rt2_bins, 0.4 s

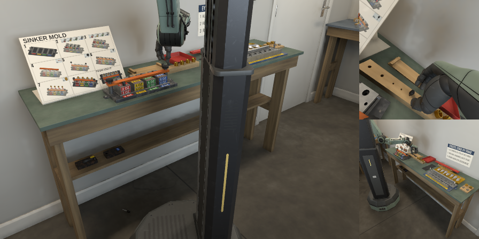R 48 -615 950, 1 -3 -100, 51 -86 3, 35, tips 20 29 149, 30 83 150, 8 83 150, -13 49 80. Base. Camera 126 900 1420, -9 -87 -49, -99 11 -1

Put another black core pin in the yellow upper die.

0 130 127 124 128 128 128 189 128 130 128 128 124 128 128 125 128 128 128 128 128 128 128
